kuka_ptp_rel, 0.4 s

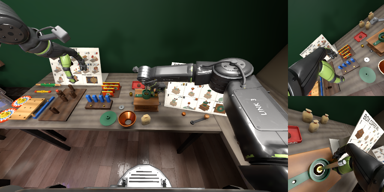R joints 98 11 -108 83 -112 95 -57, 552 -71 113, 0 -1 -100, 64 -77 1, 16, tips 14 30 124, 24 61 125, 7 63 125, -9 40 58, -21 40 53. L joints 123 67 -95 114 85 -82 47, 459 289 322, 0 0 -100, -100 2 0, 75, tips 15 -2 125, 24 -92 125, 7 -92 126, -10 -40 66, -21 -39 60. Torso joints 370. Base. Head 0 47. Camera 103 4 559, 69 0 -73, 0 -100 0

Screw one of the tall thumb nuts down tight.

R: PTP_REL {A1 2.61, A2 6.15, A3 -2.73, A4 9.56, A5 -5.17, A6 -11.74, A7 -12.75}
R: GRIP(25.5)
R: SET_thumb({thumb_x -2.3, thumb_y -22.4, thumb_z 4.9})
R: SET_index({index_x 0.9, index_y 12.0, index_z 2.0})
R: SET_middle({middle_x 0.9, middle_y 11.5, middle_z 2.5})
R: SET_ring({ring_x 0.1, ring_y -0.4, ring_z 2.6})
R: SET_little({little_x -0.3, little_y -0.2, little_z 1.3})
L: PTP_REL {A1 -0.04, A2 0.06, A3 -0.03, A4 0.14, A5 -0.07, A6 0.05, A7 0.08}
L: GRIP(75.1)
